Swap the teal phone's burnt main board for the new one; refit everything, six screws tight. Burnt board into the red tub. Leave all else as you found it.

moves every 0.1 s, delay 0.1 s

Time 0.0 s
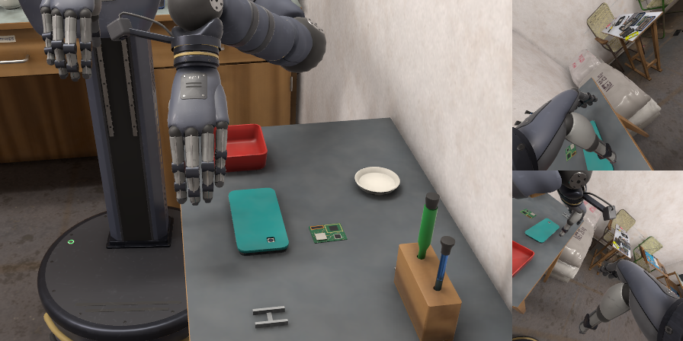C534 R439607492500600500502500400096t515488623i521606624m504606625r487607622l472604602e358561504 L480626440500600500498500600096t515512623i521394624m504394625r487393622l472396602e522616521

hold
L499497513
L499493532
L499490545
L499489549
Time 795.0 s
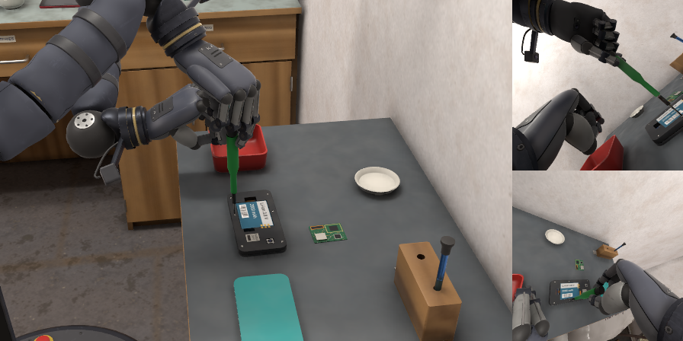C534 R495617445500600492590497456003t515534624i516559625m506545563r490543556l478542550e420598405 L496632474585549518449586507000t521456580i518452625m506457574r490460567l478461560e435597540

R499502500
R499502500
R500502500
hold
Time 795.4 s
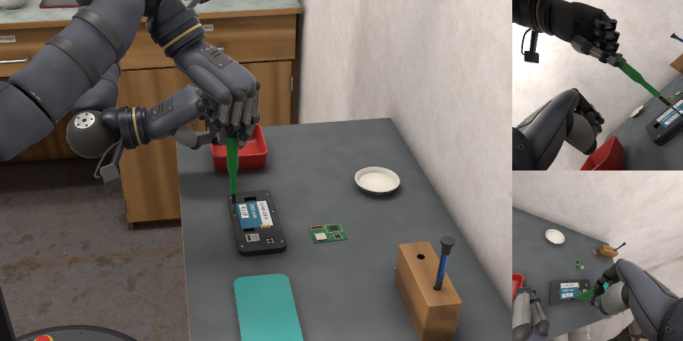C534 R495617445500600492590497456003t515534624i516559625m506545563r490543556l478542550e420598405 L496632474585549518449586507000t521456580i518452625m506457574r490460567l478461560e435597540

hold
R500499500
R500497500
R500498500
R500500500
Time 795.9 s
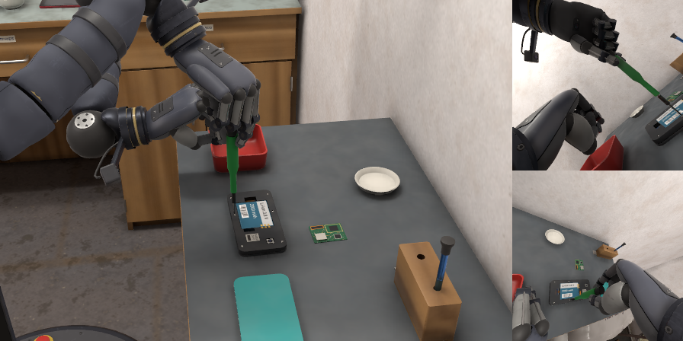C534 R495616445500600492590497456003t515534624i516559625m506545563r490543556l478542550e420598405 L496632474585549518449586507000t521456580i518452625m506457574r490460567l478461560e435597540

R500502500
R500502500
R500502500
hold
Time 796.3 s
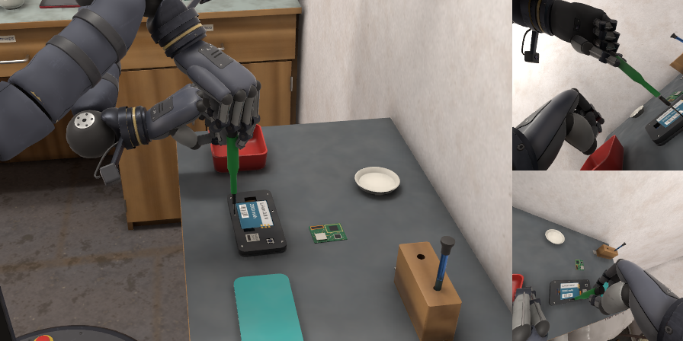C534 R495617445500600492590497456003t515534624i516559625m506545563r490543556l478542550e420598405 L496632474585549518449586507000t521456580i518452625m506457574r490460567l478461560e435597540

hold
R500502500
R500503500
hold
R499503499500499501500
R499503499500493501500
R499503499500486500500
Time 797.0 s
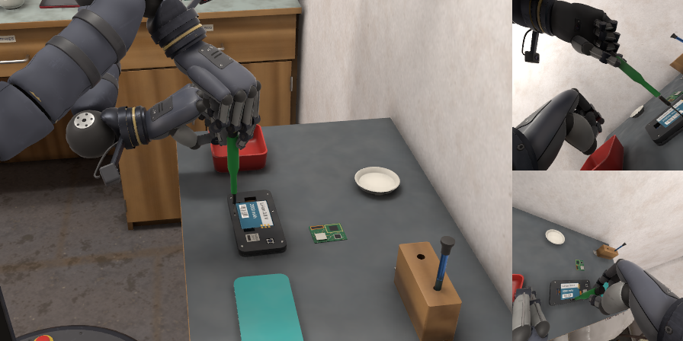C534 R495617445500600492590497456002t515534624i516559625m506545563r490543556l478542550e420598405 L495632474585549518449586507000t521456580i518452625m506457574r490460567l478461560e435597540

R499503499500477500500e498493469
R499503499500470501500
R499503499500466501500
R499503499500466500500
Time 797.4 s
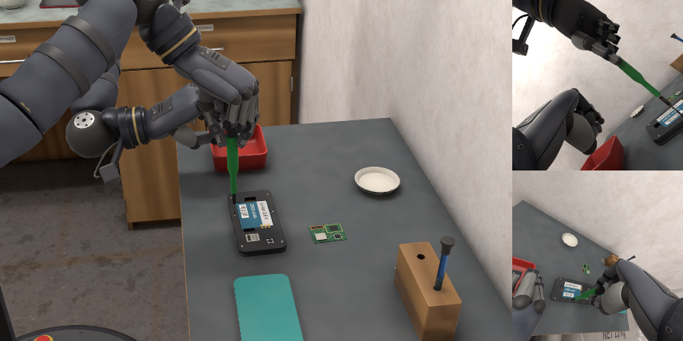C534 R495617445502600492600497492002t515534624i516559625m506545563r490543556l478542550e419593389 L495632474585549518449586507000t521456580i518452625m506457574r490460567l478461560e435597540

R500503499500466500500
R500503499500466501500
R500503499501466501500e512473461
R500503499501467500500
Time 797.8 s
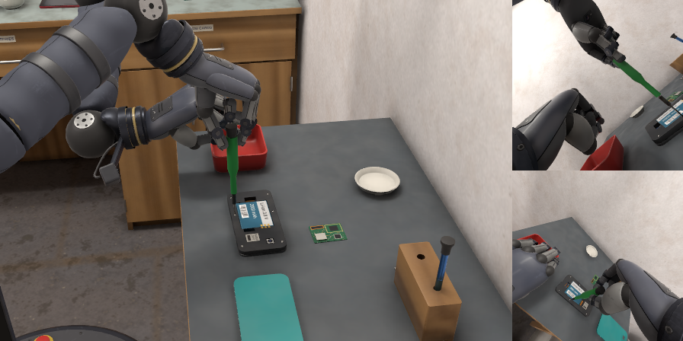C534 R495617445506600494591497541002t515534624i516559625m506545563r490543556l478542550e423584373 L495632474585549518449586507000t521456580i518452625m506457574r490460567l478461560e435597540

R500503499500472500500
R500503499500480501500
R500503499501489501500
hold
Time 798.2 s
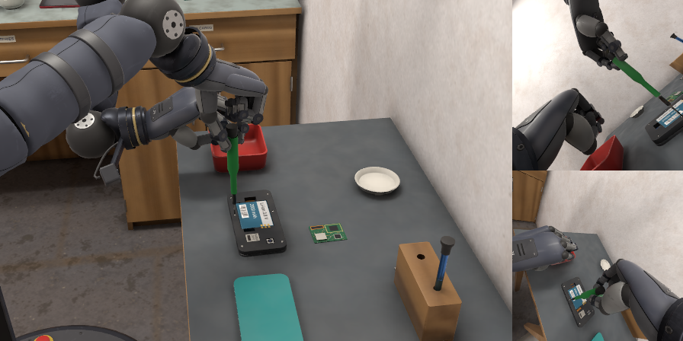C534 R495617445507600497571497570002t515534624i516559625m506545563r490543556l478542550e427577366 L495632474585549518449586507000t521456580i518452625m506457574r490460567l478461560e435597540

hold
hold
R500503500499493500500
R500503500499485500500
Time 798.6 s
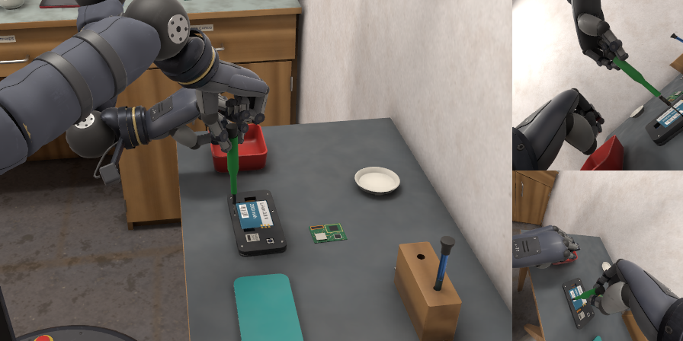C534 R495617445507600498569497572002t515534624i516559625m506545563r490543556l478542550e427576365 L495632474585549518449586507000t521456580i518452625m506457574r490460567l478461560e435597540

R500503499500476501500
R500503499500470501500
R500503499500467500500
R500503499500466500500
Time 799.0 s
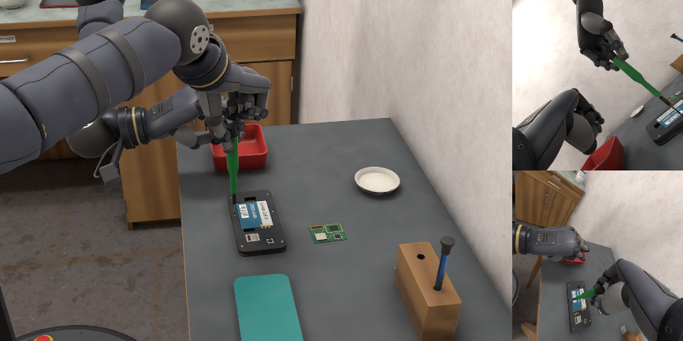C534 R495617445508600500539497592002t515534624i516559625m506545563r490543556l478542550e434569361 L495632474585549518449586507000t521456580i518452625m506457574r490460567l478461560e435597540

R500503499500465501500
R500503500500465501500
R501503500500466500500
R500503500500467500500t503519493
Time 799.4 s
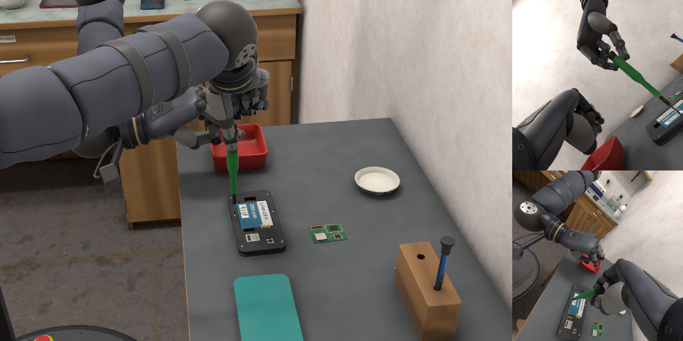C534 R495617445507600503496497600002t515534624i516559625m506545563r490543556l478542550e442566363 L495632474585549518449586507000t521456580i518452625m506457574r490460567l478461560e435597540

R500503499500472501500
R500503499500480501500
R500503500500489500500
hold
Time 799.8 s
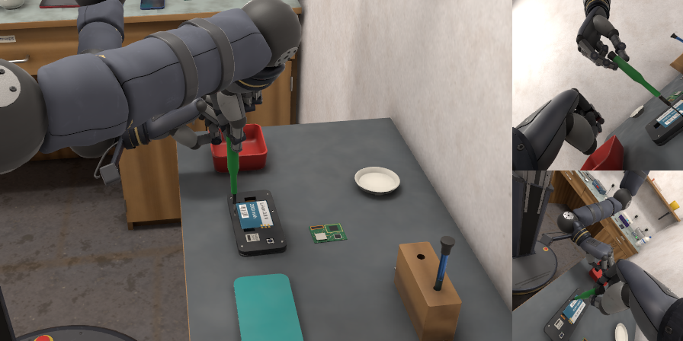C534 R495617445506600506456497590002t515534624i516559625m506545563r490543556l478542550e450565369 L496632474585549518449586507000t521456580i518452625m506457574r490460567l478461560e435597540

hold
hold
R500503500500493501500
R500503500499484500500
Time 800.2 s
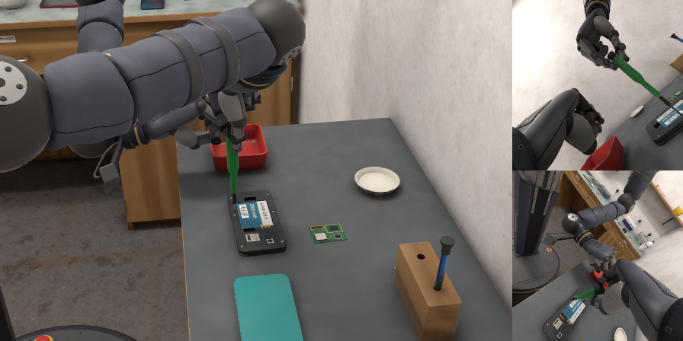C534 R495617445505600506454497589002t515534624i516559625m506545563r490543556l478542550e451565369 L495632474585549518449586507000t521456580i518452625m506457574r490460567l478461560e435597540

R500503500499476500500
R500503500500470500500
R501503500500466501500
R501503500499465500500
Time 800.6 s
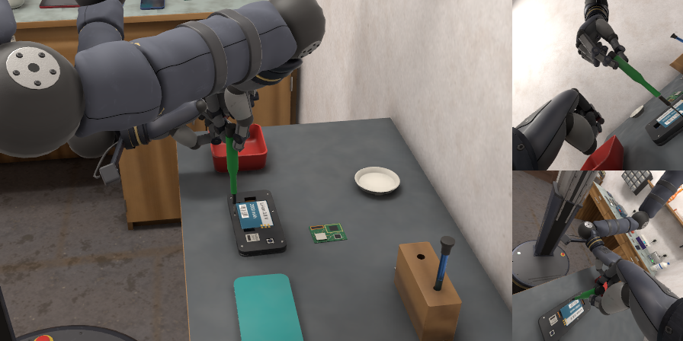C534 R495617445503600508425497566002t515534624i516559625m506545563r490543556l478542550e459564377 L495632474585549518449586507000t521456580i518452625m506457574r490460567l478461560e435597540

R500503500499466500500
R500503499500466500500
R500503500500465500500e521487522
R500503500499466500500e524478519
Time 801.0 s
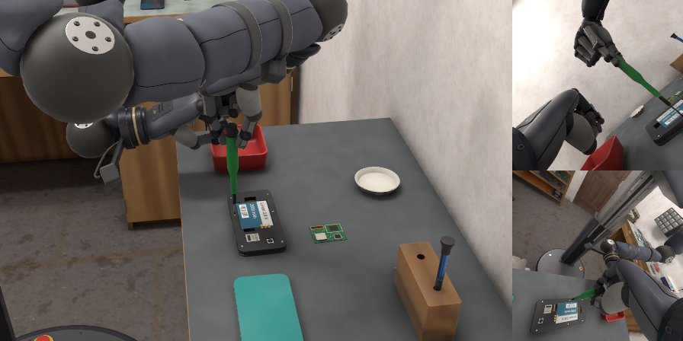C534 R495617445500600508404498528002t515534624i516559625m506545563r490543556l478542550e465562384 L495632474585549518449586507000t521456580i518452625m506457574r490460567l478461560e435597540

R501503500499473501500e520477515
R501503499499481501500e514483512
R500503499500489500500
hold
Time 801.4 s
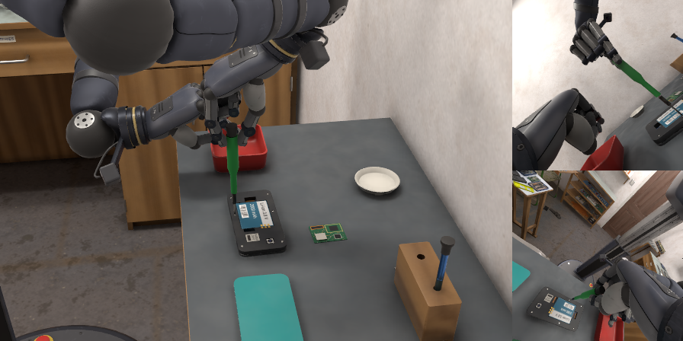C534 R495617446496600507401497489002t515534624i516559625m506545563r490543556l478542550e474553390 L496632474585549518449586507000t521456580i518452625m506457574r490460567l478461560e435597540

hold
hold
R500502500
R500500500
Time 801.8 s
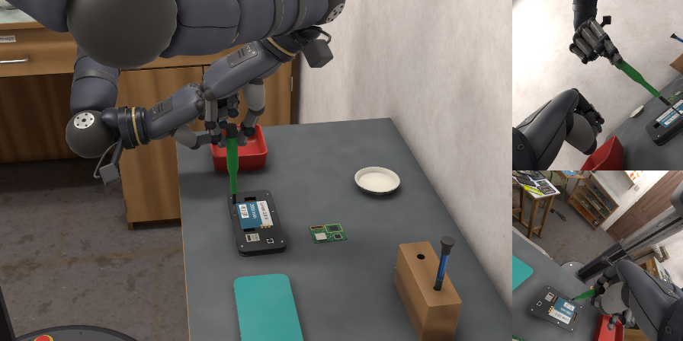C534 R495617445497600507401498485002t515534624i516559625m506545563r490543556l478542550e474553391 L495632474585549518449586507000t521456580i518452625m506457574r490460567l478461560e435597540

R500498500
R500496500500501500500
R499496500500511500500
R499498500500524500500
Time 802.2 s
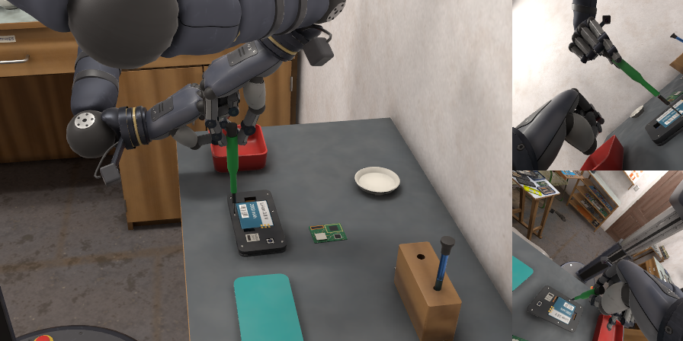C534 R495616445497600507401498488003t515534624i516559625m506545563r490543556l478542550e473553389 L496632474585549518449586507000t521456580i518452625m506457574r490460567l478461560e435597540

R499500500500539500500e485505473
R499500500500550500500
R499500499500555500500
R500500499500556500500
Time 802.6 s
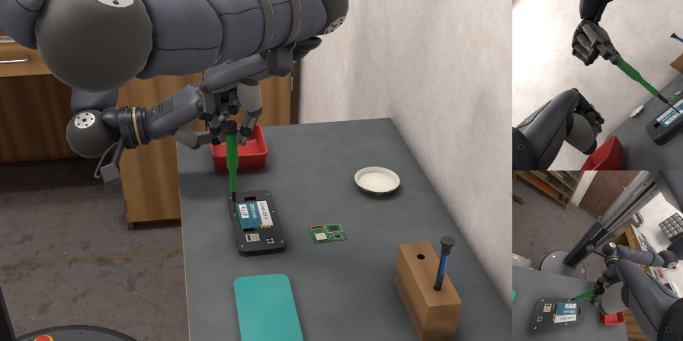C534 R495616446501600507412498547003t515534624i516559625m506545563r490543556l478542550e464556376 L496632474585549518449586507000t521456580i518452625m506457574r490460567l478461560e435597541

R500500500500557499500t503520493i503482493e464502460
R500500501500556499500
R500499502501553500500
R500499502501551500500e465510480
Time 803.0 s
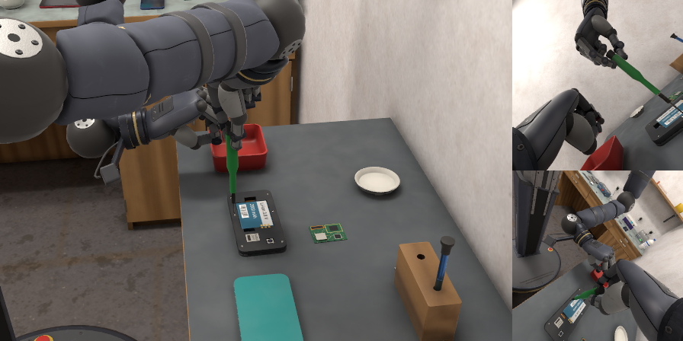C534 R495616445506600503465499594003t516534624i516559625m506545563r490543556l478542550e453556364 L496632474585549518449586507000t521456580i518452625m506457574r490460567l478461560e435597541

R500499502501549499500e460526491
R499500501500549499500e456540503
R500500501500550499500e460542513
R501500500499552499500
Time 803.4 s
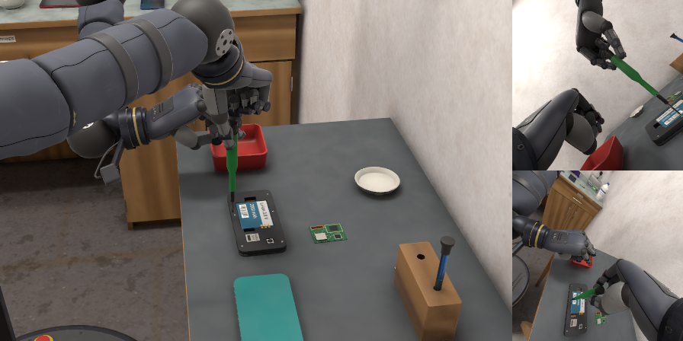C534 R495616446506600499537498593003t516534624i516559625m506545563r490543556l478542550e437566360 L496632474585549518449586507000t521456580i518452625m506457574r490460567l478461560e435597540

R502500500499554499500
R502500501499556499500
R501499500499557499500
R501499500499557499500
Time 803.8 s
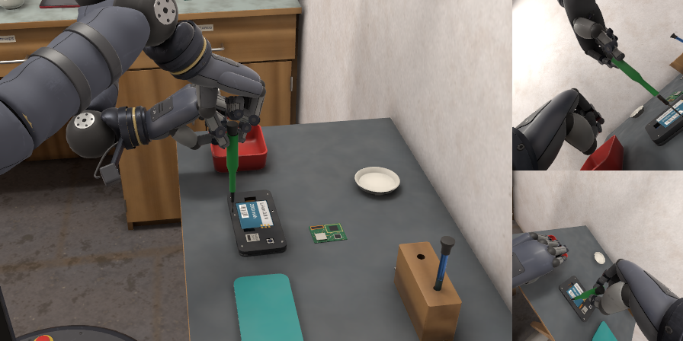C534 R495616445503600495595498530003t516534624i516559625m506545563r490543556l478542550e424587378 L496632474585549518449586507000t521456580i518452625m506457574r490460567l478461560e435597540

R500499500499553499500
R499500501499542500500
R499500501498528500500
R500500500498514500500
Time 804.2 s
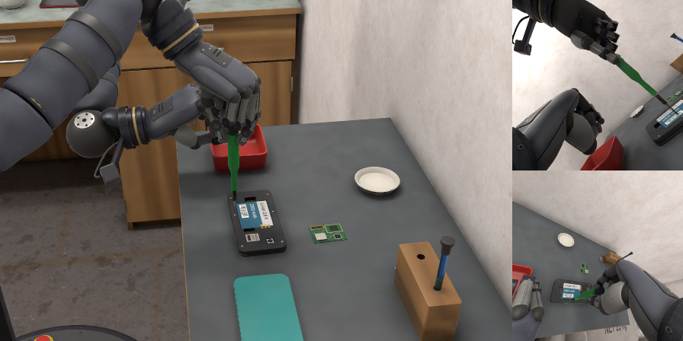C534 R495616445500600494593498462003t516534624i516559625m506545563r490543556l478542550e424596400 L496632474585549518449586507000t521456580i518452625m506457574r490460567l478461560e435597540

hold
R500501499
hold
hold
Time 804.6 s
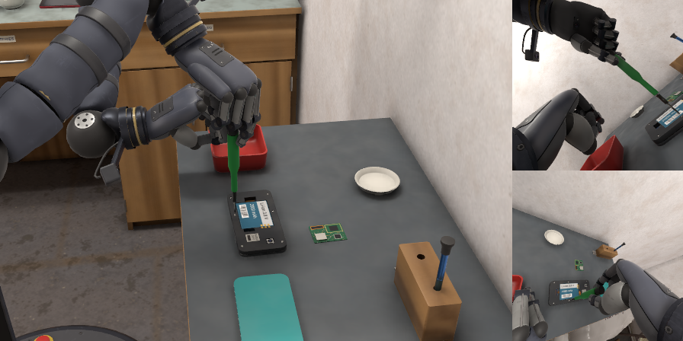C534 R495616445499600493590497456003t516534624i516559625m506545563r490543556l478542550e424596401 L496632474585549518449586507000t521456580i518452625m506457574r490460567l478461560e435597540

R500500501
hold
hold
hold
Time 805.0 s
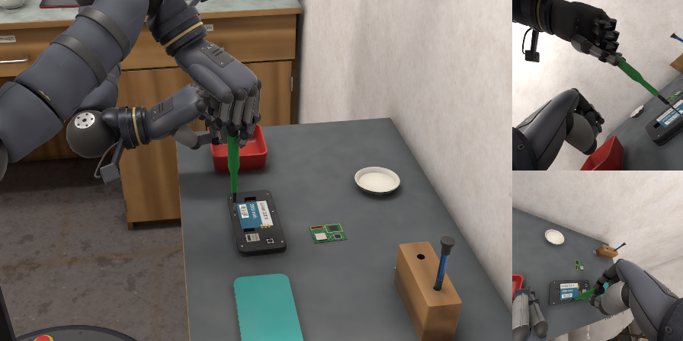C534 R495616445499600492590497456003t516534624i516559625m506545563r490543556l478542550e424596401 L496632474585549518449586507000t521456580i518452625m506457574r490460567l478461560e435597540

R500501500
R500502500
R500502500
R500502500
hold
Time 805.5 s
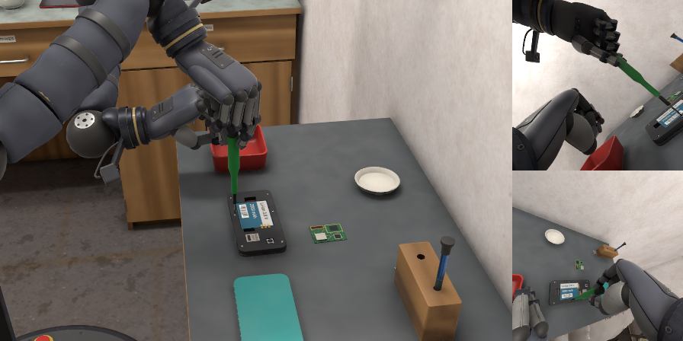C534 R495617445499600492590497456003t516534624i516559625m506545563r490543556l478542550e424596401 L496632474585549518449586507000t521456580i518452625m506457574r490460567l478461560e435597540

hold
R499499500
R499497500
R500498500
R500500500
